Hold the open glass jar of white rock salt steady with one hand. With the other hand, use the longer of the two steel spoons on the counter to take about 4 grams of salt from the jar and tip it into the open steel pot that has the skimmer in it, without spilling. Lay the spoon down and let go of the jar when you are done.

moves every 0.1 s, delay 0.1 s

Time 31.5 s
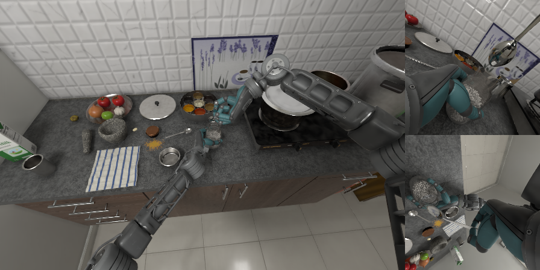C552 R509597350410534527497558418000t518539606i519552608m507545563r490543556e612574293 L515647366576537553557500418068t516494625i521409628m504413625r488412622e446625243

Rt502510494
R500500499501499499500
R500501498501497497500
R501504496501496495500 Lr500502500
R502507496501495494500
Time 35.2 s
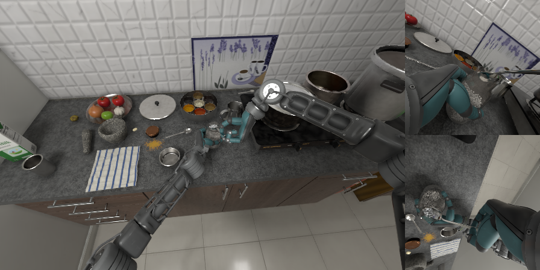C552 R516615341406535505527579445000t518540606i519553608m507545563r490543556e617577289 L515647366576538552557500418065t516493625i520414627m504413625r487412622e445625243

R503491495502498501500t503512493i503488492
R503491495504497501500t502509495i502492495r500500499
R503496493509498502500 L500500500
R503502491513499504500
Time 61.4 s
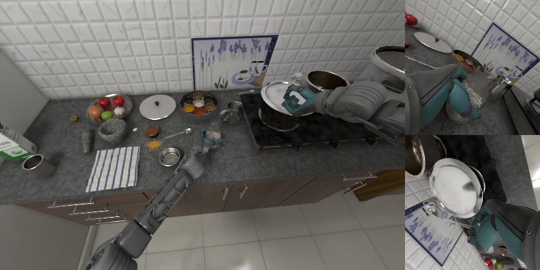C552 R576588369451504587514599503000t518540607i519552608m507546563r490543556e645568254 L514647366576538552557500418065t516493625i520413627m504413625r487412622e446625243

R530488521495517503500
R531489523494516504500
R531492524494514505500
R530494525495511507500e492499515 Le500501500
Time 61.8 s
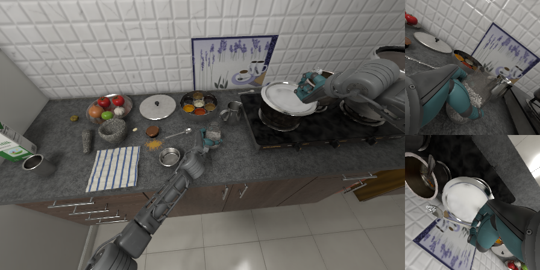C552 R588584377471509595510599494000t518540607i519552608m507546563r490543556e642570260 L515647366576538552557500418065t516493625i520413627m504413625r487412622e446625243

R529498524495508508500
R527498522496506508500
R526503522495504508500
R525503522496503509500
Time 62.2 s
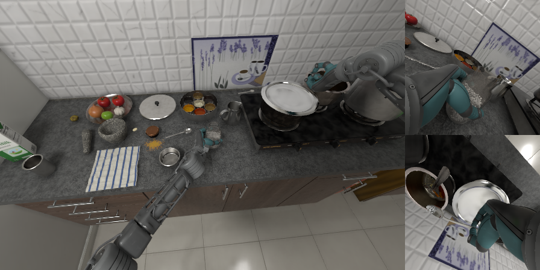C552 R602581388484515598498599484000t518540607i519552608m507546563r490543556e639569266 L515647366576538552557500418065t516493625i520413627m504413625r487412622e446625243

R524503521497504509500
R524503520497504510500
R522505518497504511500
R521507515498505513500
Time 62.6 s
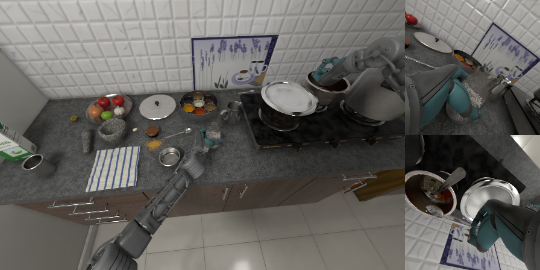C552 R614583398488519597481596479000t518540607i519552608m507546563r490543556e635570272 L515647366576538552557500418065t516493625i520413627m504413625r487412622e446625243

R519508512499506514500
R518509511500506515500
R516508510501506515500
R516506509501508515500
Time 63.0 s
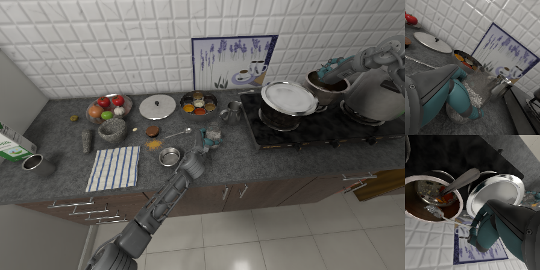C552 R623587404491519598459589479000t518540607i519552608m507546563r490543556e631571276 L515647366576538552557500418065t516493625i520413627m504413625r487412622e446625243

R513502508501509515500
R511498508502510515500
R511496507503511514500
R510495506503511514500
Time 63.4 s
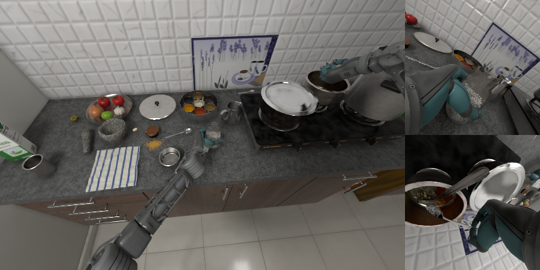C552 R629588408500516599437577487000t518540607i519552608m507546563r490543556e630573278 L514647366576538552557500418065t516493625i520413627m504413625r487412622e446625243

R510495506502511514500t503517489i504484488
R510495506502511514500t502515490i503485489r500500499
R510494507501512513500t502511494i502489493m500500499
R511494507501512513500t502508495i502491494
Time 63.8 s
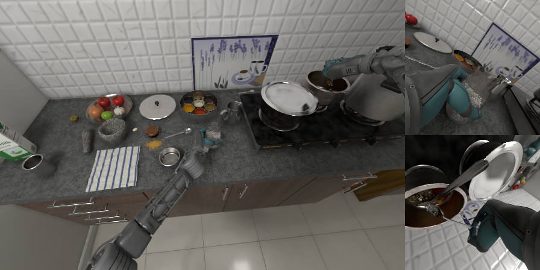C552 R634585411514515598422562502000t517540607i519552608m507546563r490543556e630574278 L514647366576538552557500418065t516493625i520413627m504413625r487412622e446625243

R511494507500512513500t502509495i502490494
R511494506500512512500t501508495i501491494
R509494506500512511500i502491494
R508496505500510509500m500500501
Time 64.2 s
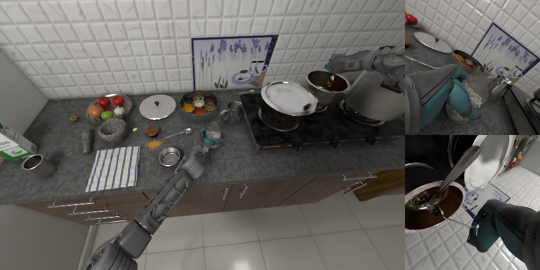C552 R639583413529518594413546518000t518539606i520552608m507546562r490543555e629573279 L514647366576538552557500418065t516493625i520413627m504413625r487412622e446625243

R506497504500507506500
R504498502500504504500
R501499501
hold
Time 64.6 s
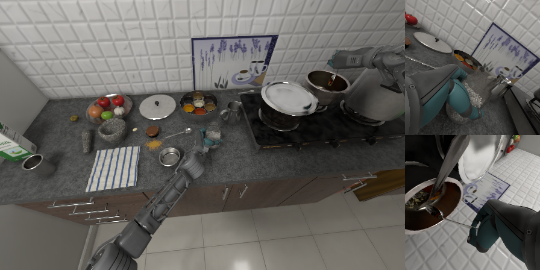C552 R642582415537522590411537527000t518539606i519552607m507546563r490543555e628573280 L514647366576538552557500418065t516493625i520413627m504413625r487412622e446625243

R500500500500500500500
R500500500
hold
hold
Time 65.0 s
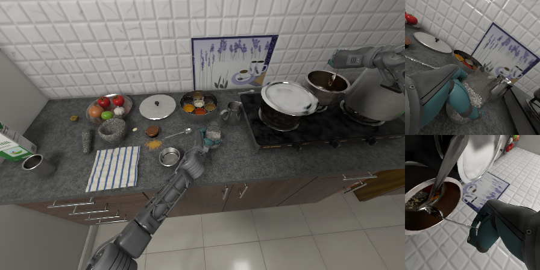C552 R643582415537522590411536528000t518539606i519552607m507546563r490543555e627573280 L515647366576538552557500418065t516493625i520413627m504413625r487412622e446625243

R498493501 Lt501470496i500510500m501514498
R494485501 Lt500488500i500504500m500506500r500502500
R487474500499499499500 Lt500501500i500499500m500499500r500499500
R478465497497498498500 Lt500503500i500497501m500497500r500497500
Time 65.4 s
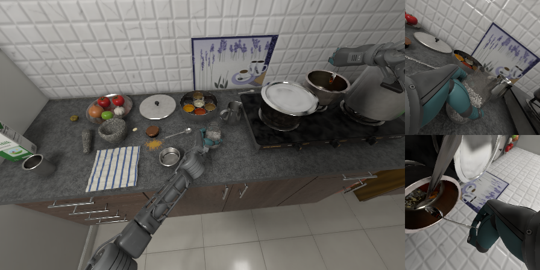C552 R641579415537522590411536528000t518539606i519552607m507546563r490543555e627572281 L514647366576538552557500418066t516494624i520413627m504413625r487412622e446625243

R465464487492494493500 Lt500504500i500496501m500495500r500495500
R455470477487489489500 Lt500515499i500488499m500482500r500484500
R450482468485487487500t502509495r500500501 Lt500519497i501485496r500487500
R448492464484487486500t502511494i503489492e504489494 Lt500513498i501486496
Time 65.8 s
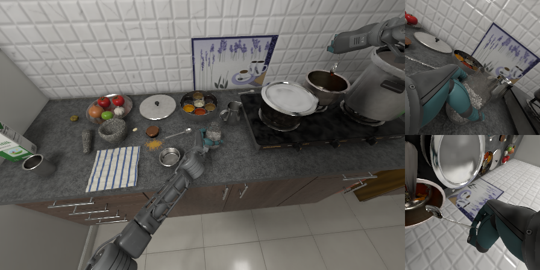C552 R627565410531529590413547515000t518539606i519552607m507546563r490543555e627566281 L514647366576538552557500418081t516502625i520406627m504405626r487405622e446625243

R448501461484487487500t502513493i503487491 L498499498t500503499i500493498r500495500
R448507461485487487500t502515491i503486489 L495497496i500499500e490499500
R449513460485487487500t503517490i504484488 L489495493t500498501e480497499
R450516460485487488500t503519488i504483486 L484492490e475499496
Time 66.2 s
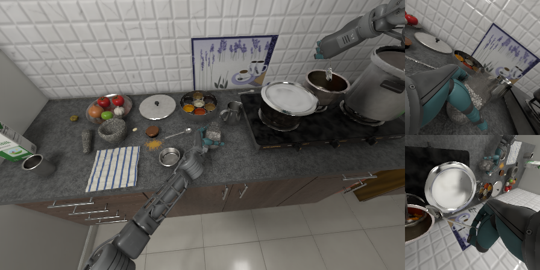C552 R604564393521544587424564486000t518539606i519552607m507546563r490543556e628562279 L513647366576538552557500418096t516514622i521393624m504394625r487393622e443625243

R451519461485488488500 L480491487e472502492
R451522461485488488500 L477489484500500500500e469502489
R452524461485488489500 L474486482e466500487
R452526462485488489500 L472483480e467501484
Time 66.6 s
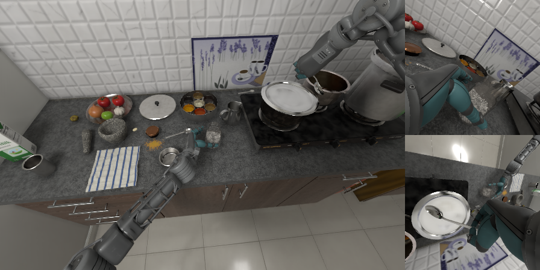C552 R583572376516558580442571460000t518540606i519552607m507546563r490543556e627562280 L505642360576538553557500418096t516513623i521395624m504394625r487393622e431625240

R453529463486488488500 L471481479i500499500e467500482
R453531463486488488500 L470480478e465496482
R454532463486488489500 L469480478e464493482
R456534465485488489500 L469480479e465490482
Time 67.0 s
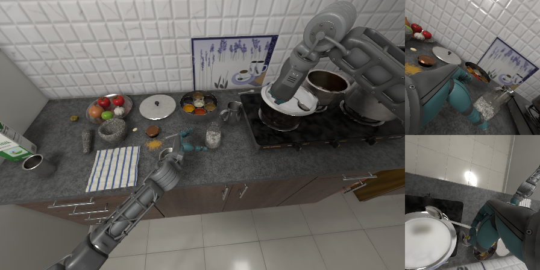C552 R565583361514569571461570440000t518540606i519552607m507546563r490543556e621562286 L494636352576538553557500418096t516513623i521395624m504394625r487393622e417625232

R457536466485489488500 L469479479e467488481
R458538468486489488500 L469479478e468487480
R459541469486488488500t502515491i503485489m500500499r500500499e466502519 L469480478e469486479
R460543470486488489500t502510495i503489493e463495517 L469480478e470484478
